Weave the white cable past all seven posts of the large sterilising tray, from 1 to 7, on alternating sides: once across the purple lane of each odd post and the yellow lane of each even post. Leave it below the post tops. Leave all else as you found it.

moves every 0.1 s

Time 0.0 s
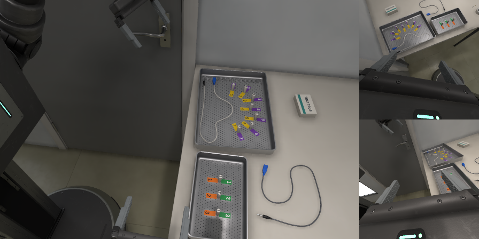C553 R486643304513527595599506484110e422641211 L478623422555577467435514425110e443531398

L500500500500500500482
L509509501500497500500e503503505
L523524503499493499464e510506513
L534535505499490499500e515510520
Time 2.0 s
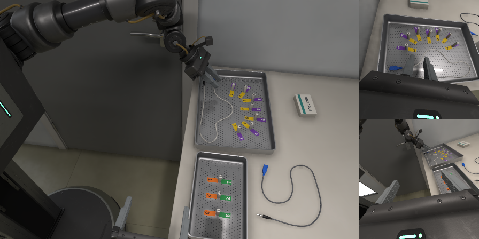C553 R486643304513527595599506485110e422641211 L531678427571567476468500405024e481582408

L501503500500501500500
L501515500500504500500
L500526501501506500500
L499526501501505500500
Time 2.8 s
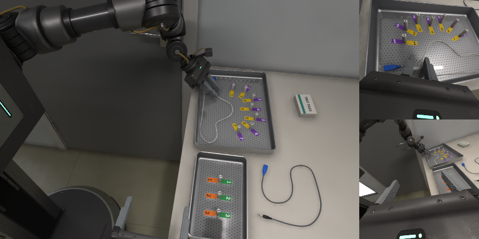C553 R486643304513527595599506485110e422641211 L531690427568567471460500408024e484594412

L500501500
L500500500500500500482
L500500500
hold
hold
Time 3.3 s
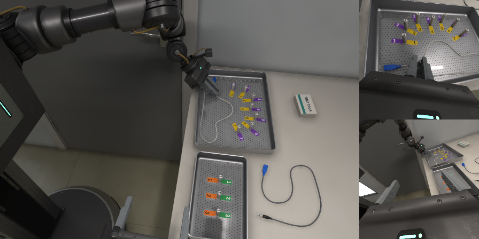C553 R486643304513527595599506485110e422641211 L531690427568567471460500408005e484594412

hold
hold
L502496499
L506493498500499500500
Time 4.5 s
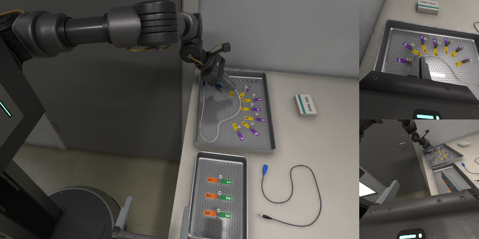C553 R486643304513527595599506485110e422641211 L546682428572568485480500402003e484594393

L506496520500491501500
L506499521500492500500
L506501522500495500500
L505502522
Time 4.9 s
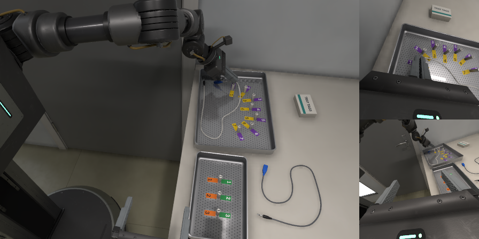C553 R486643304513527595599506485110e422641211 L549681437573568493491500400003e484594395

L503505514
L501509505
L501513499
L500516499
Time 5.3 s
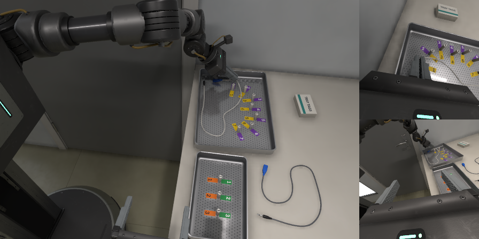C553 R486643304513527595599506484110e422641211 L550685440573568493491500400003e485597399

L500515500
L500511501500500500517
L499506500
hold
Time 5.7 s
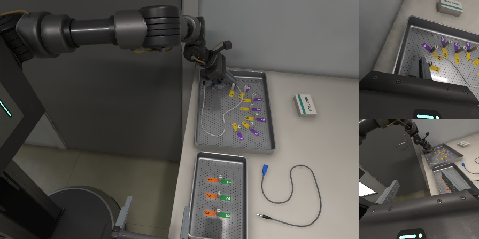C553 R486643305513528595599506485110e422641211 L550690440573568493491500400006e485601399

hold
hold
hold
hold
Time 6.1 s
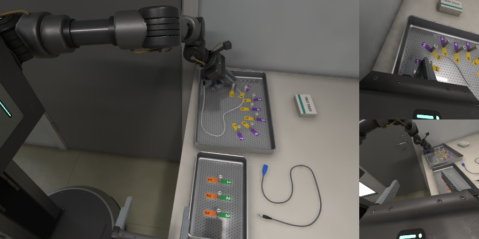C553 R486643304513527595599506485110e422641211 L549690440573568493491500400020e485601399

hold
hold
L500486500
L500474499500499500500e497478497
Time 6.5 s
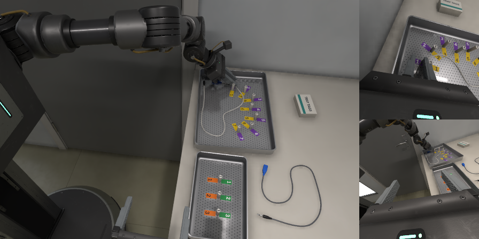C553 R486643304513527595599506485110e422641211 L549688440573568493491500400020e485600399

L501473495501496499500
L501480488501492499500
L503489480500487499500
L503496474500483499503e489496444
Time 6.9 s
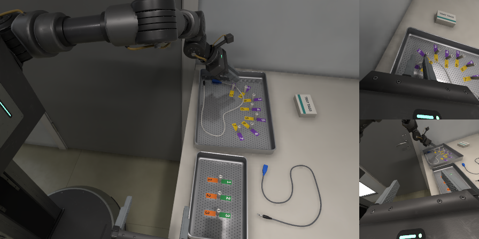C553 R486643305513527595599506485110e422641211 L550679436574567501502500400020e483592389

L503499471501481498500
L502500471501481498500
L502500471501481497500
L502499471501480497500
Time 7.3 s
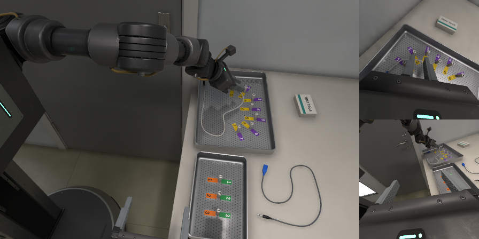C553 R486643304513527595599506485110e422641211 L551679424573565521528500404023e477592366

L502499471501480497500
L502499473501481498500
L501500482501488499500
L500500493500495499500
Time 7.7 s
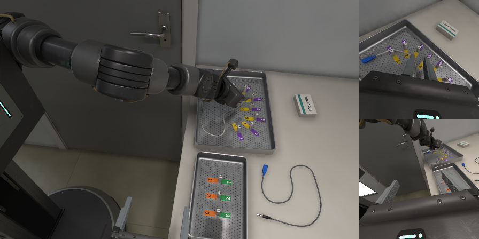C553 R486643304513527595599506485110e422641211 L552679414567563538549500413023e470595352

hold
hold
hold
L498516499
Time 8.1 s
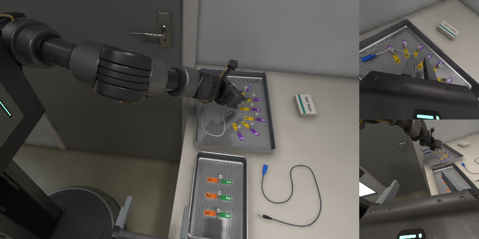C553 R486643305513527595599506485110e422641211 L552679413567563540551500414023e470595352

L496530498e504521501
L496531499500500501500e504520502
L499519500e503511503
L499509500e501508500
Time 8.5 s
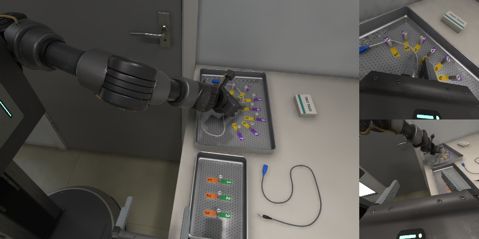C553 R486643304513527595599506484110e422641211 L551690413566563540551500414023e471602353

Le500504499
hold
L500501500500500500483
hold
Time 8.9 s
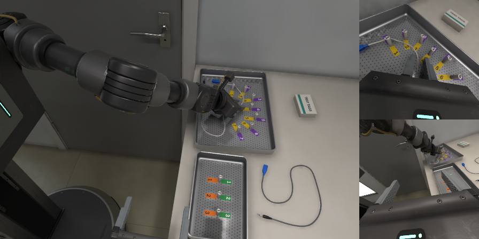C553 R486643304513527595599506485110e422641211 L551690413567563540551500414023e471603352

hold
L499499500
hold
hold
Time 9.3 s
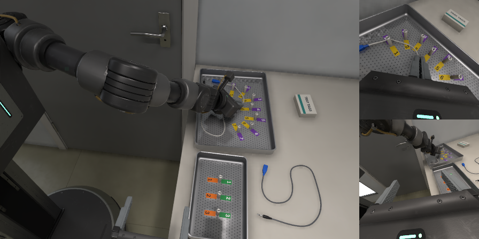C553 R486643304513527595599506485110e422641211 L551690413567563540551500414003e471603352

hold
hold
L501496502
L503493506500499500500
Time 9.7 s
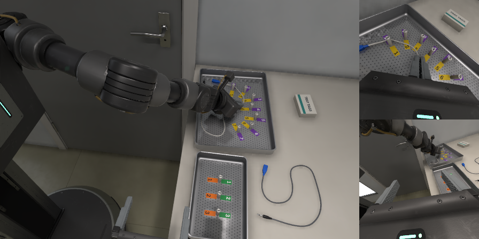C553 R486643304513527595599506485110e422641211 L551690413567563540551500414003e471603352

L508492514500493500500
L512493520500487500500
L515488517500484500500
L516482508500483500500
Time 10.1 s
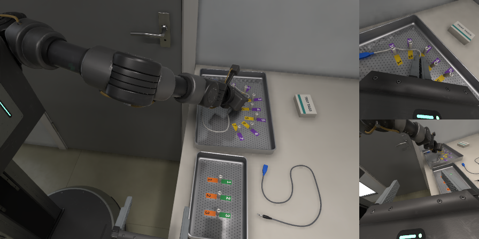C553 R486643304513527595599506484110e422641211 L555686419560563549563500423003e474602356

L516483503500483500500
L517490502500483500500
L519497503500483500500
L521499504500484499500e510526518
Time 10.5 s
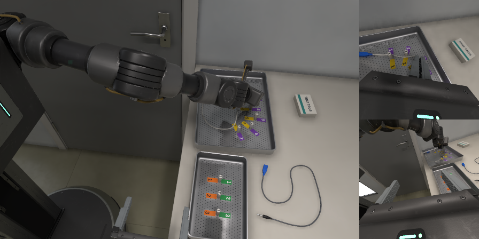C553 R486643304513527595599506484110e422641211 L563681421546563562580500441003e477605362

L521501502500490500500e508526518
L519502500
L513504498
L504509497
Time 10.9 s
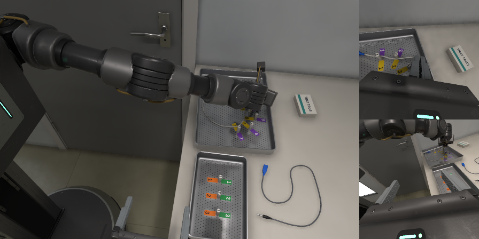C553 R486643304513527595599506484110e422641211 L570682421540563566586501448003e480614369

L499514496
L496516497
L497515498
L499511499500500500511
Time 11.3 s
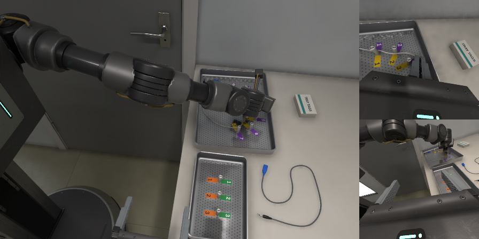C553 R486643304513527595599506485110e422641211 L570688420540563566585500448003e479618369

L500506500
hold
hold
hold
hold
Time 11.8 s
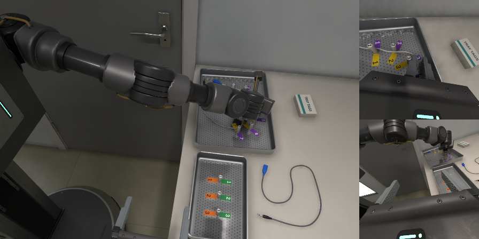C553 R486643304513527595599506485110e422641211 L570690420540563566585500448014e480620370

L500488501
L499477500
L498473497499501500500
L495479492497502502503
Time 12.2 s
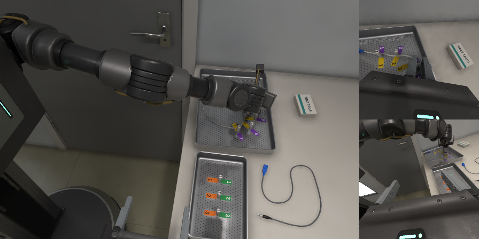C553 R486643304513527595599506485110e422641211 L569681419541564565585500447014e479613367

L490488485493503505500
L485497479490504508504e496474492
L483500475488505510500e495475493
L482501474488506510500e497477497
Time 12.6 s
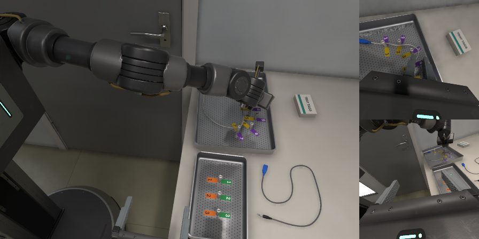C553 R486643304513527595599506485110e422641211 L563680410536577553581502442018e477602364

L481501474488506510500e497478499
L481501473487506510504e497480500
L482500473487506510500e498483502
L482500473487505510500e499488503
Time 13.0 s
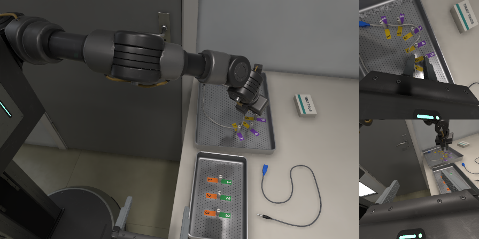C553 R486643304513527595599506485110e422641211 L556680399529589535575501434022e476594363

L481501473487505510500e500489505
L482500475488505510500e500490506
L488500485493504507500e501495505
L495500495497502503503
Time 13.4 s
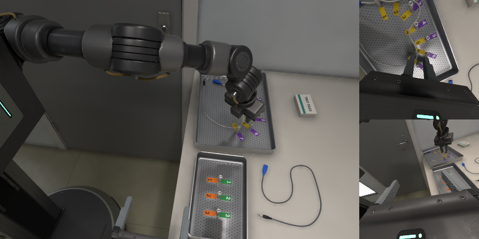C553 R486643304513527595599506485110e422641211 L549680390521596521571500430022e475590364

hold
hold
hold
hold
hold
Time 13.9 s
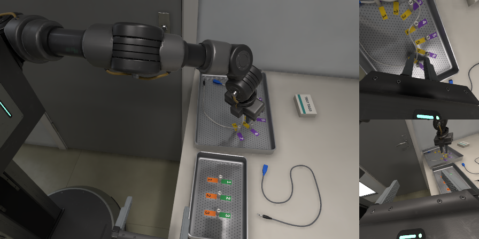C553 R486643304513527595599506485110e422641211 L549680390520596521571500430025e476590365

L501506502504495497495
L501512505507491493493
L500515504508492493500
L501513503506494495500
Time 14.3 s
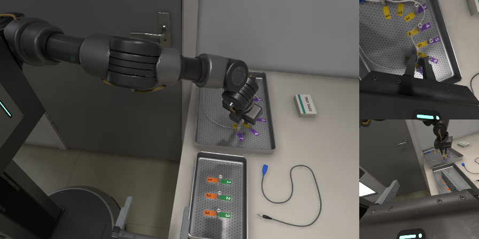C553 R486643304513527595599506485110e422641211 L550685392525592531578500437018e474594359

L500512501503497497500
L500512502
L500512501501500500500
L500511500
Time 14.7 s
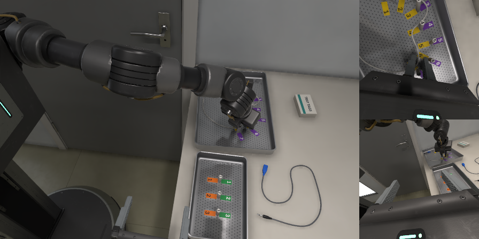C553 R486643305513527595599506485110e422641211 L550690392526591533579500439018e474599358

L500506499
hold
hold
L500500500500500500488
hold
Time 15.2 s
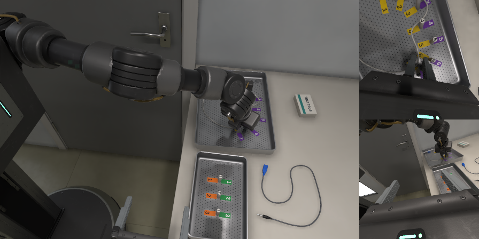C553 R486643304513527595599506485110e422641211 L550691392526591534579500439018e474600358

hold
hold
hold
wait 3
L500496503
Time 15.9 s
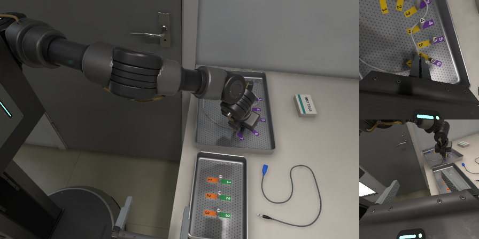C553 R486643304513527595599506485110e422641211 L550691392526591534579500439004e474600358

L502493506
L507492516501500499500
L512492522502500498500
L514487517503500497500
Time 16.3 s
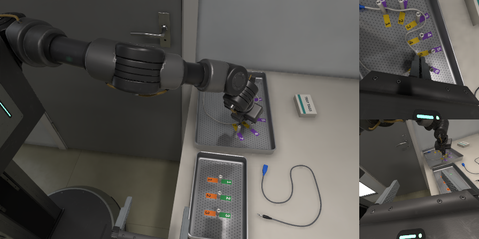C553 R486643304513527595599506485110e422641211 L553688398527590535579500439004e476599361

L515482505503501497500
L517483497504501497500
L518490496504501497500
L520497497503501497500
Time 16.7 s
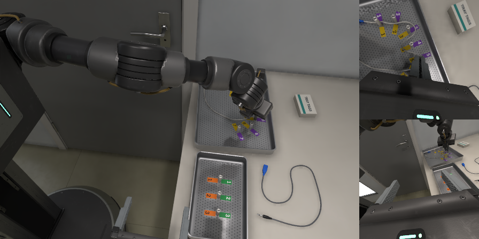C553 R486643304513527595599506484110e422641211 L561682398531586540578500438004e477600363

L522500497503501497500
L522501496
L519502494
L512504495
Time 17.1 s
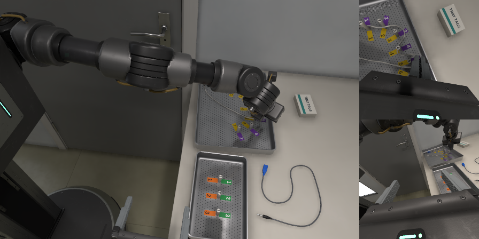C553 R486643304513527595599506484110e422641211 L569682396533585541578500437004e480606370

L503509496
L497513498
L494516499
L496515500
